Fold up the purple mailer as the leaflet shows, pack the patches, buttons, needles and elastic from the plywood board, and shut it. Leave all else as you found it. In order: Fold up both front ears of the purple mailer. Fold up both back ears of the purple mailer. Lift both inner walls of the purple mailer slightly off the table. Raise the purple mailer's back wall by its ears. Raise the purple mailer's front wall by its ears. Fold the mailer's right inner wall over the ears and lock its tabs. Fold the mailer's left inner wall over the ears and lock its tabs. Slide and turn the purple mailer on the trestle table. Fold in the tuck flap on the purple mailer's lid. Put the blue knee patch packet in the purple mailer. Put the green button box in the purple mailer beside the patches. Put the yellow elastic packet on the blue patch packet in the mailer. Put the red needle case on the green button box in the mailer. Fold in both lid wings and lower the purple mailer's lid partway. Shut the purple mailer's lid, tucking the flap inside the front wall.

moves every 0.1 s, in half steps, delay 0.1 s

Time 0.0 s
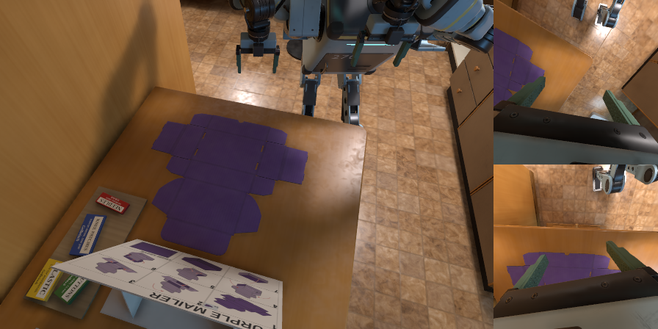C555 R509654458500600501600500501110e480592530 L590621424500600500600500502110e658601434

hold
B502497495
B509491481
B516482464
B522474451
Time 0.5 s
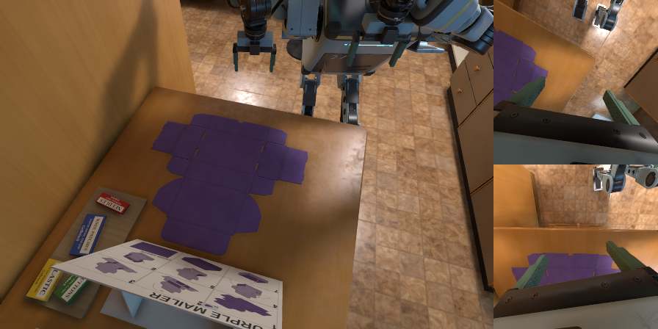C555 R504654460499600500600501498110e479592531 L585621423499600500600501498110e655601432

B526470444
B526471444
B522475451
B516481464
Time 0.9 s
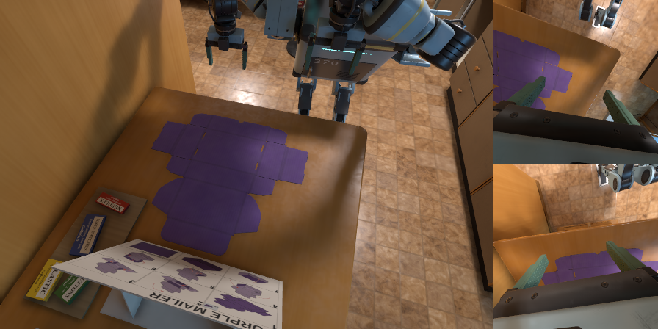C555 R481655467500600501598500481110e469592542 L553622417500600500598500482110e626601416

B508490481
hold
hold
hold
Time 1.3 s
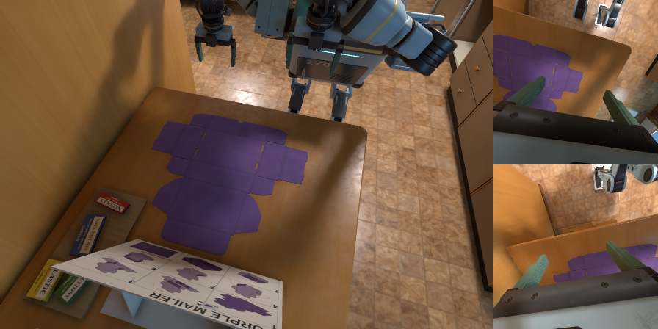C555 R474655471500600501597500476110e464592547 L544621417500600500597500477110e612601410

hold
hold
hold
hold
hold
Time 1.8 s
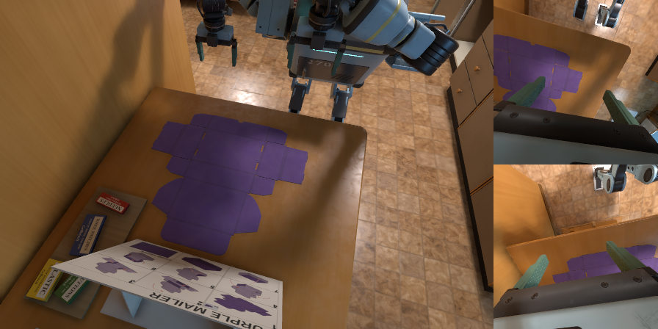C555 R474654471500600501597500476110e465592547 L545621417500600500597500477110e613601411

hold
R500502500e497494499 L500502500e502498499
Re495490498 Le503494496
Re494486496 Le505492496
R500502500e491484495 Le505492496
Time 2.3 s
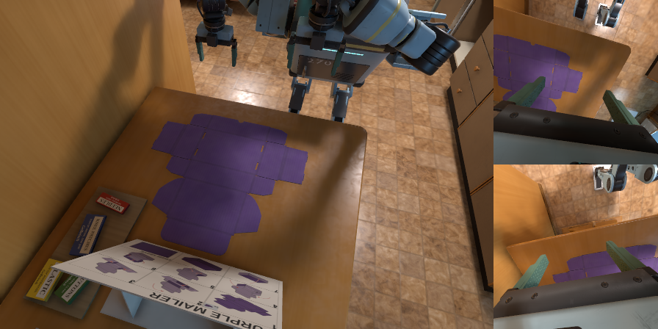C555 R474655471500600500597500476110e464591547 L545622417500600500597500477110e613601410

Re491482495 Le505490496
Re490478494 Le506488495
Re488476493 Le506486495
R500502500e488474493 Le506484495
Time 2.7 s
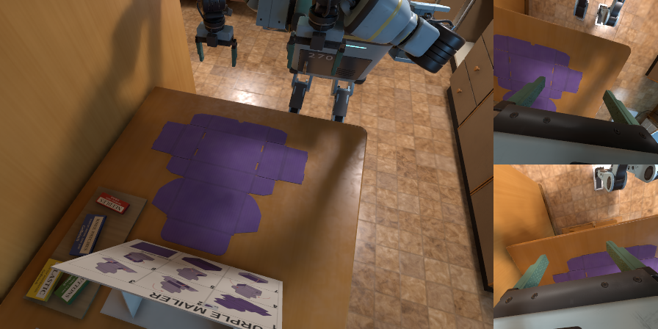C555 R474655471500600501597500476110e462587546 L545621417500600500597500477110e614598410

Re487474491 Le509482496
Re487474491 L500502500e509482496
Re486474489 Le507482497
Re485474487 Le507482497
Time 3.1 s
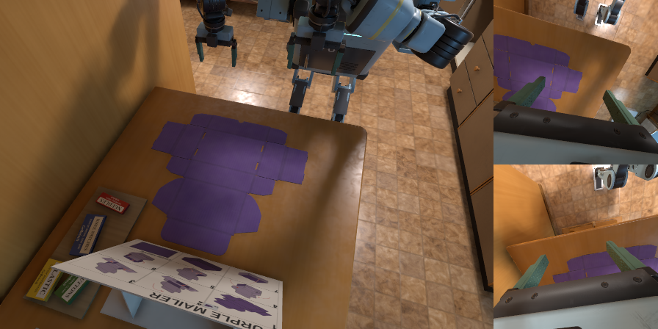C555 R474655471500600501597500476110e459581544 L545622417500600500597500477110e616594409

R498500501e483474488 Le507480497
Re483478488 Le507480497
Re482478486 Le508478498
Re484478485 Le506478499
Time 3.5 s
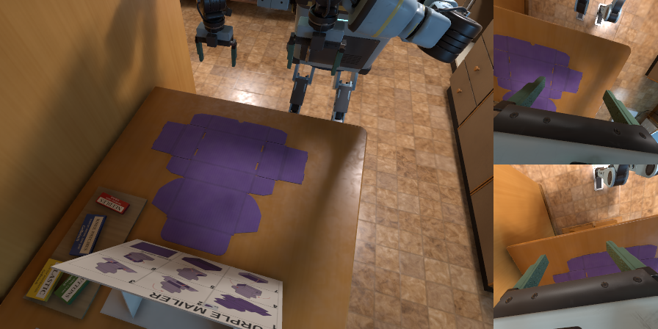C555 R474655471500600500597500477110e456575542 L545622417500600500597500477110e617590408

Re482482486 Le506478499
Re483488488 Le505480502
Re484490490 Le505480502
Re487492491 L500500500e505482502
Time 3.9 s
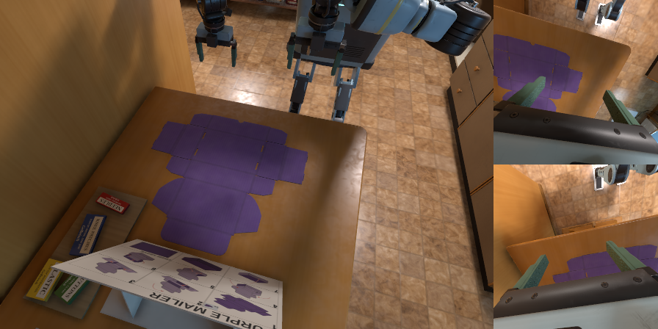C555 R474655471500600500597500477110e452571539 L545622417500600500597500477110e619585408

R499498498501500502500e489494492 Le504482503
Re490498494 L500498500e504486503
Re492498497 Le504488503
L500496500
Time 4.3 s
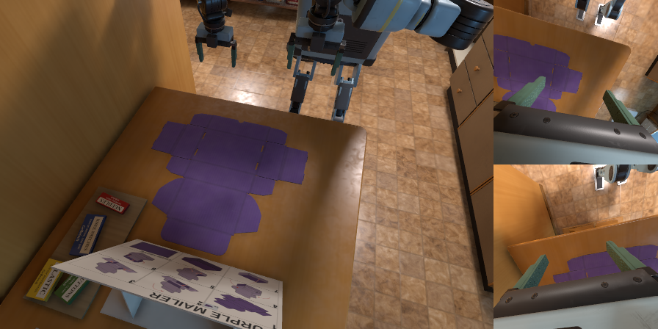C555 R474655471500600501597500476110e449570538 L544622417500600500597500477110e619582408

Re496498500 Le503494501
R500498500
hold
hold
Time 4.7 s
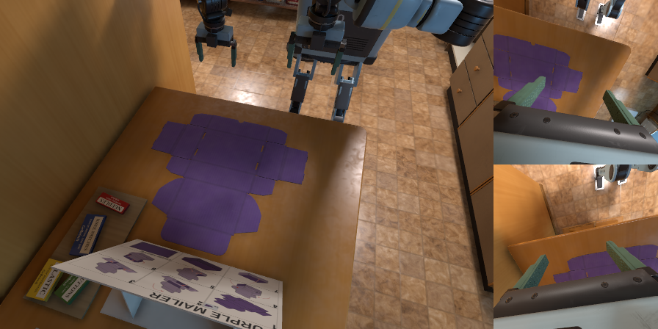C555 R474655471500600501597501476110e448570537 L545622417500600500597500477110e620580409

hold
hold
R489508485499500498460 L496524500501502502460
R476520467498498496460 L488554499502504504460
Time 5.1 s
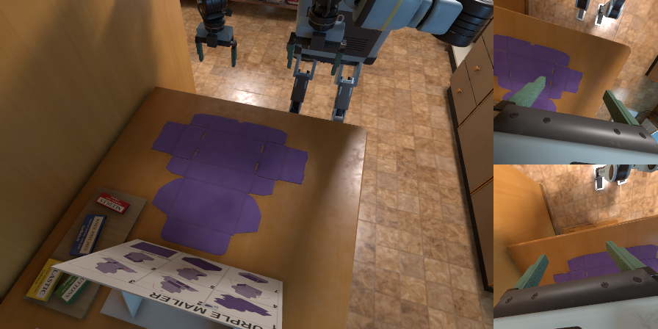C555 R474655471500600501597500477110e448570537 L544622417500600500597500477109e620580409

R462532449497496495460 L480584496500504504460
R453540438497496495460 L476602496500506504460
R447544430497496495463 L475612499501508506467e491560500
R443546427497496495500 L474614497502508508500e490560503
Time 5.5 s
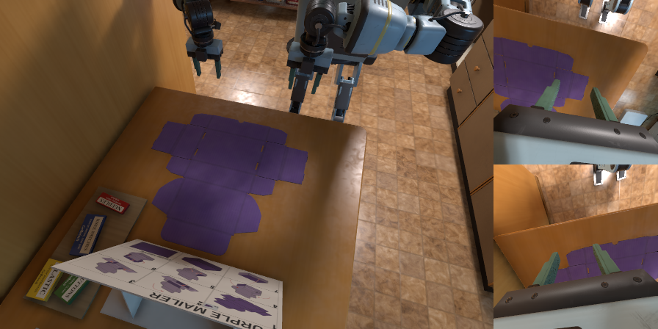C555 R465662459504600499598496479055e444584532 L540642416497600501596503473051e619590408

R444548429497496495500 L476614496501508506500e490562507
R447552430497494495500 L477614498501506506500e489566510
R456560441 L479610499501504506500e490562511
R470570457499498498500 L486608498502504504500e489560514
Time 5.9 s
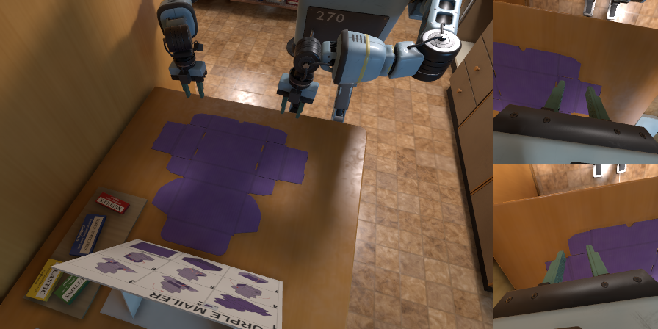C555 R454673444509600498598491482040e444613523 L535667416492600502594508468040e616604409

R483564475497498499500 L493588499e493548514
R493550490 L497564499499502503500e496534511
R497528499 L498534501
L500510500
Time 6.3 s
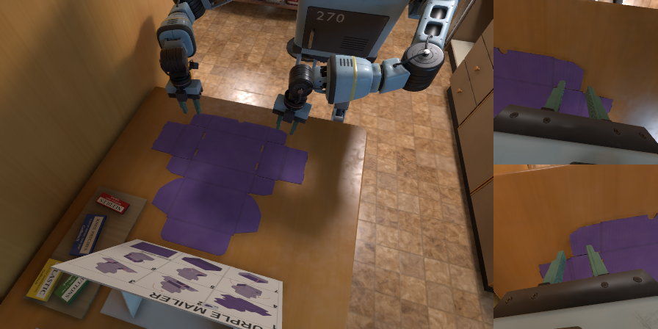C555 R451686439510599498598489483040e447624518 L533684416491600503593510466040e614615412

hold
hold
hold
R501516502 L503518501
R504532503 L504534503
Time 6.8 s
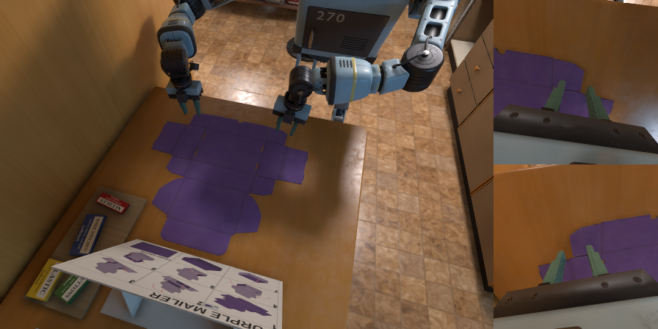C555 R450687439510599497598490483040e447625518 L533685416490599502593510466040e614616412

R504536503 L504538503
R501528502 L500532500
R500524500 L500528500
R502520499 L498520501
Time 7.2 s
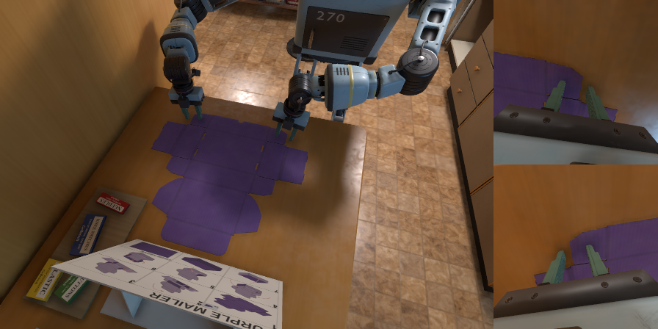C555 R451694440510599497598490483040e448627518 L534693416491600503593510466040e614620414

R502514499 L498510501
hold
hold
R510510497 L490508503
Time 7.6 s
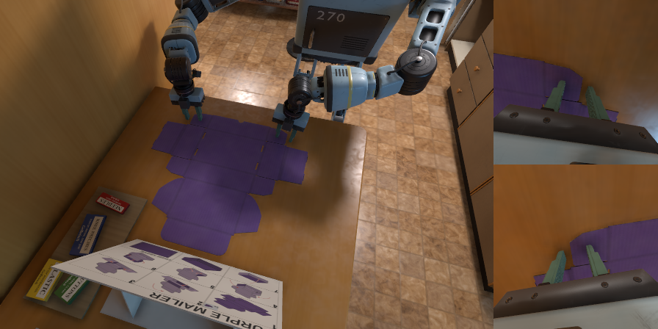C555 R451694440509600497598491483040e449628517 L534694416491600502593509466040e614621414

R517506494 L483506506
R523506493 L478504506
R523506491 L477504507
R517506494
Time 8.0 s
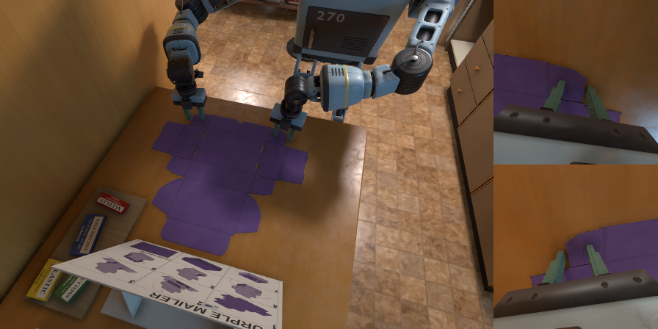C555 R453694439508600497598492483041e449629517 L532694417492600502594508466042e611621416

hold
L492504502
hold
R513504496 L495504503
R526504494500498496500 L510504506502498504500
R542502491500494496500 L527502509502496504500e533498482
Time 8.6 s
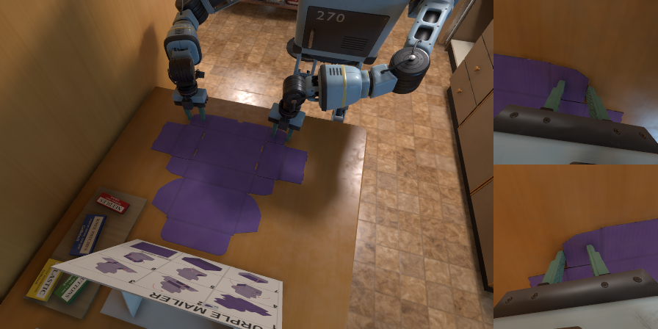C555 R454694439508600498598492483042e449629517 L531694417492600502594508466041e610621416

R555502489497492495500e503508492 L544502512502494504500e544496477
R561502489497492495500 L549502514502494504500
R563502488499492494500 L549502514502494504500
R563502488499490494500 L549504514501494502500
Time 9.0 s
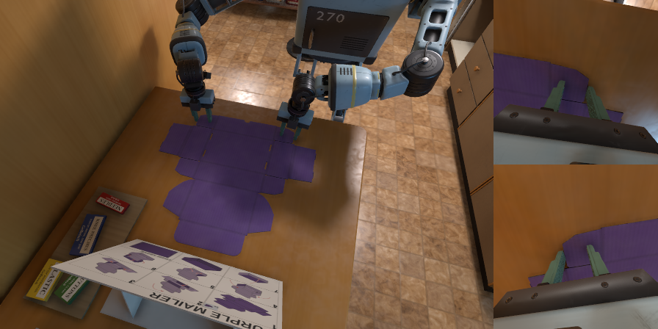C555 R461694438507600498599493486042e450631515 L540694419491600501595509470041e619620412

R563502488500490496500 L550504516503494501500
R563502488500490496500 L552504515503492501500
R565502487497490495500 L551504513502492504500
R563502488497490495500 L549504514502494504500e548498488
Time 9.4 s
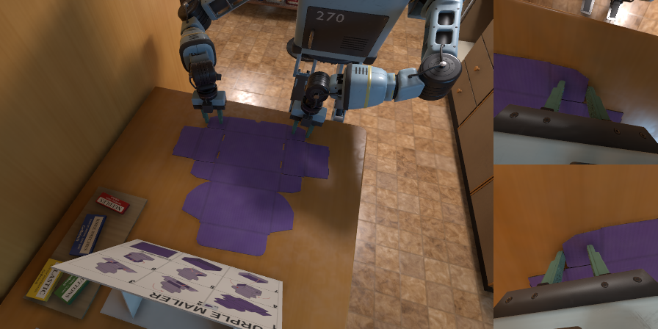C555 R472694436507600499599493492042e452634511 L551694421492600501597508475041e629620409

R559502489499492494500 L544504514503494501500
R553502490499492494500 L537504513503496501500
R539504493 L522504509
L507506505
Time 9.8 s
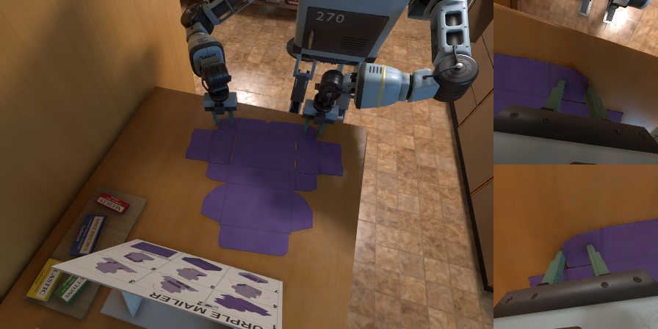C555 R481694434507600499600493497042e454638508 L561694423491600500598508480041e638620407

hold
hold
L497504504
R515500499497498493500 L497502504499500503500
R515498499486500493500 L499498503487498506500
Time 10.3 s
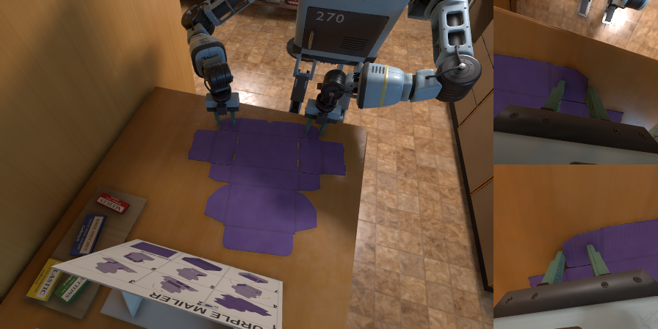C555 R482694434507600499600493497043e454639508 L562694423492600500598508480041e639620407

R514494498471500496500 L497494504475498508500
R514490498465500497500 L495490503467498509500
R513486498468504498500 L489486501469496510500
R513484496480514496500 L487482500482486509500
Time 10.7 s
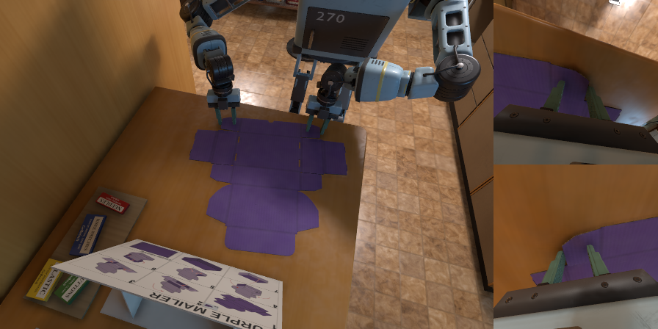C555 R483692433507598479600492497042e452636516 L562693424489598481598508481042e638619407

R515484495494522496500 L486480498495478504500e483496501
R519482493506520495500 L483480497506480504500e487492500
R522482496513510494500 L479478499512490503500
R530480497520500491500 L474476501520498504500
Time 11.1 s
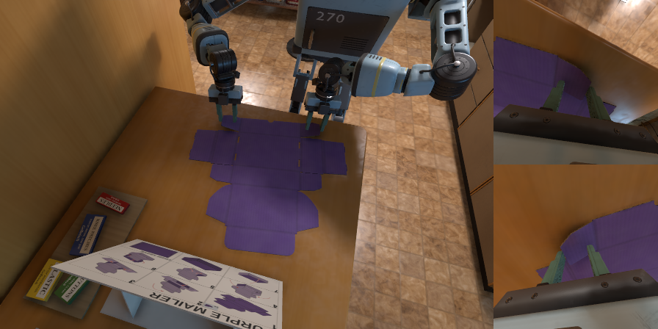C555 R484688432503597476598492483043e452635517 L561689423491597478600508494043e635618407

R535480499524494486500 L469474504527504505500
R543476497526488485500 L459470506528512507507
R549474496523486487500 L452468507524514508500
R551476496513490489500 L450476506517508507510
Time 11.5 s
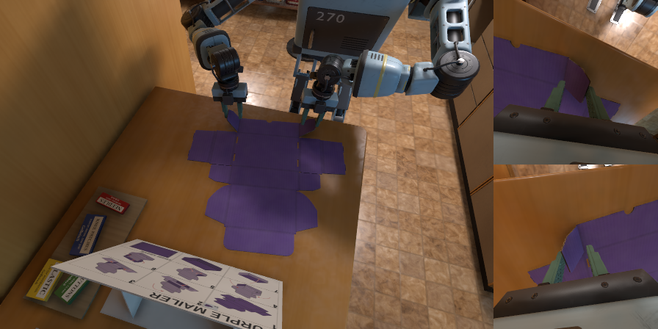C555 R490683432510599494599489487040e454638507 L555683424489599496599511491041e635617406

R554490496504496489500 L446490508507504510500
R551506496501498488500 L449504509503502510489
R548514493499500489500 L452512507501500511500e472508511
R541518494499500489500 L458520505501500511500
